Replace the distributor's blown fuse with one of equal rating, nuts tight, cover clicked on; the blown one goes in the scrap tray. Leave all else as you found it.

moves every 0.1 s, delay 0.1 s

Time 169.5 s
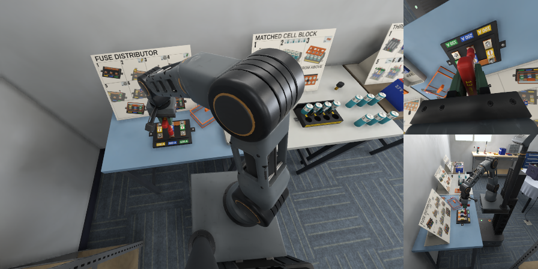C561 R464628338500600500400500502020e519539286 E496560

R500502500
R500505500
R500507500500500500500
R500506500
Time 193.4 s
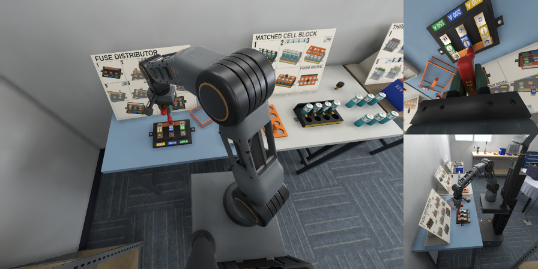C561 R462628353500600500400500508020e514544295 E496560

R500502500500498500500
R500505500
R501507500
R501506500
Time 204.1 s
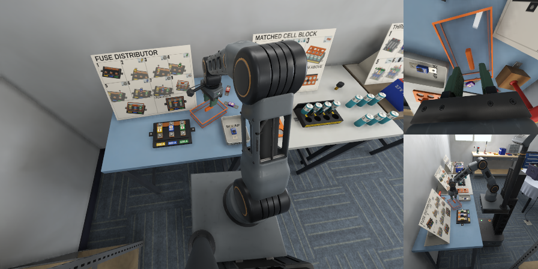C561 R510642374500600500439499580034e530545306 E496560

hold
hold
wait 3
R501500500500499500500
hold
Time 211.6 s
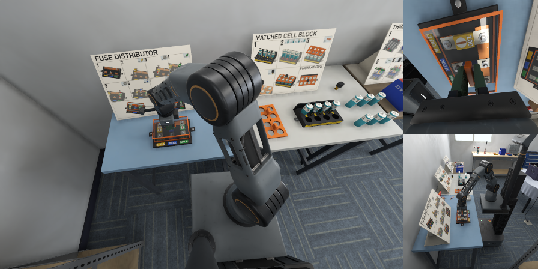C561 R463648345499600500486500599020e510546297 E496560

hold
hold
hold
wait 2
R500488500500500500540
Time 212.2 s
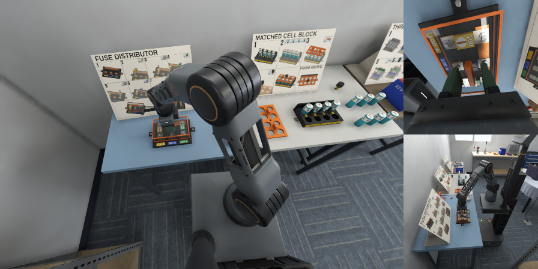C561 R463649345500600500486500599040e510546297 E496560

R500474499500500500540
R501461491500500500540
R502454483500500500540
R503454476500500500540
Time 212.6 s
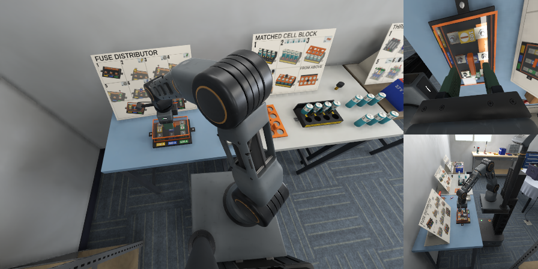C561 R463638343500600500486500599051e514543292 E496560

R504458472500500500534
R503470475
R503482482
R501492491
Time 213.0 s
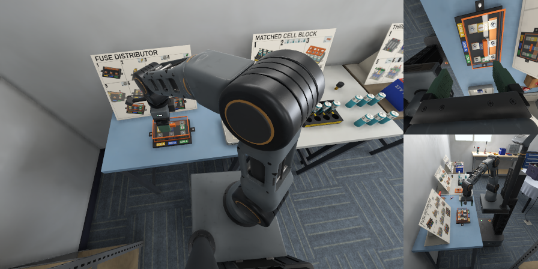C561 R465620332500600500486500599091e524536280 E496560

hold
hold
hold
hold
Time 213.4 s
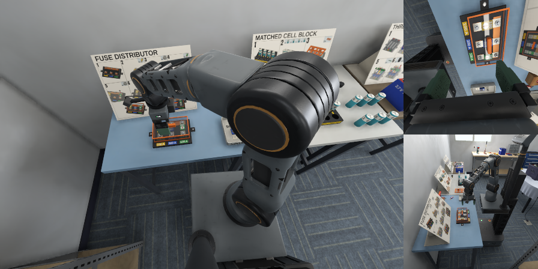C561 R465618330500600500486500599094e525535279 E496560

hold
hold
hold
hold
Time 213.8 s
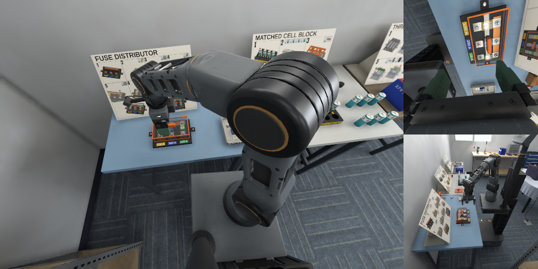C561 R465619330500600500486500599094e524535279 E496560

hold
hold
hold
hold
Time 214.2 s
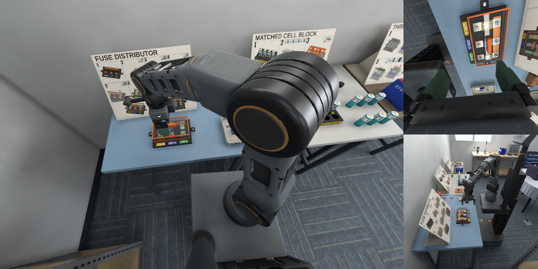C561 R465619330500600500486500599094e524535279 E496560

done
